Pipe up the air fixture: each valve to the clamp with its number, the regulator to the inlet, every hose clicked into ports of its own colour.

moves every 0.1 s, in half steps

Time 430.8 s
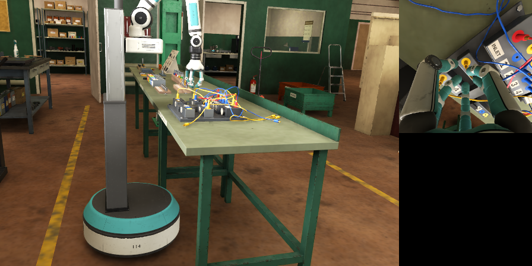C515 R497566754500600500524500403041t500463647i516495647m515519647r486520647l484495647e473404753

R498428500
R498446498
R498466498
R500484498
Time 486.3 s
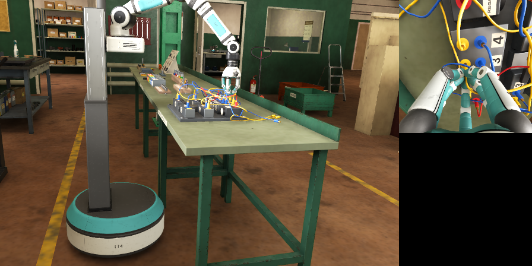C515 R549571725500600500430500572006t500488647i510496645m505509648r494509648l489496646e475439736

R503498490
R503500490
R501504494
R498506498
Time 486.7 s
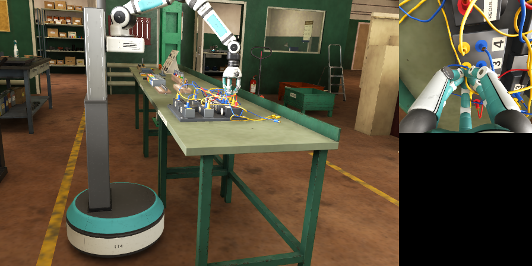C515 R550571723500600500430500572006t500488647i510496645m506509648r494509648l489496646e475440735

R498506500m499498499r502498499
Rm499498499r502497498
Rt500503500i498500500m498497499r504496498
Rt500505499i497500499m497496498r505495496
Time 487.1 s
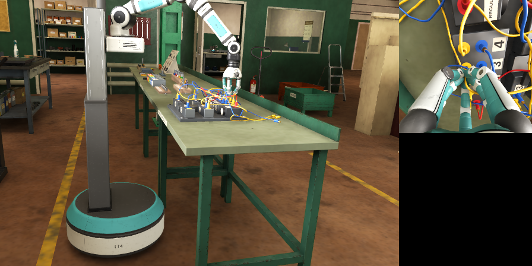C515 R550572723500600500430500572004t500488647i509496645m505507647r494508647l489496645e475441735

Rt500506499m497496498r506494496
R496508500t500507497i496500498m497495497r507494495l502501499
R496516500m496495497r507493494
R496520500
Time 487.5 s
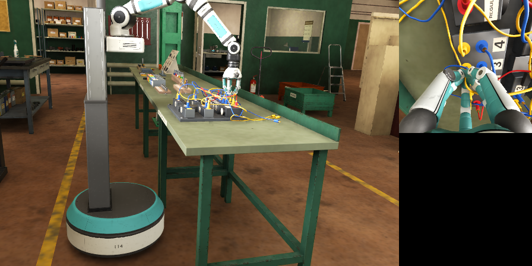C515 R550572723500600500430500572003t500490648i509496645m505507647r495507647l490496645e476441735

R496524500
R498522500t500500498m499500499r500499499
R496524500t500500497r501498500
R496524500t500501496m499499499
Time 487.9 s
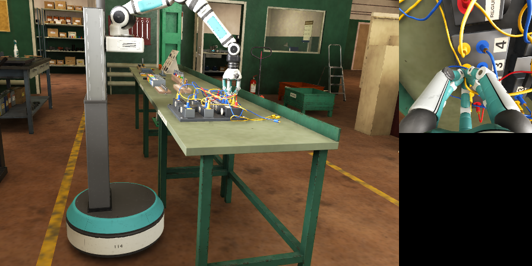C515 R550574723500600500430500572003t500489647i508495645m505507646r494507646l490496645e476443735

Rt500503496m499499500r502497500
R496516500t500505498m498499501r503497500
R496510498t500506499m497499501
R496510498
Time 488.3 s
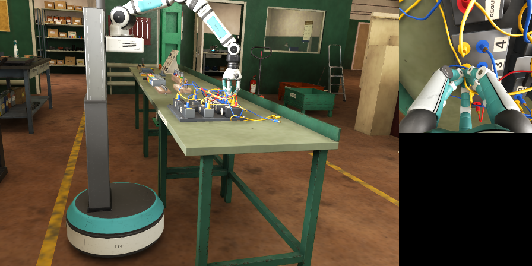C515 R550573723500600500430500572003t500489646i509495645m505506647r495507648l489496646e476442735

Rt500502501m499500500r501500498
Rt500502501m499500499r500501498
Rt500503500m499500498r499503499
Rt500504499m499500498r501500498
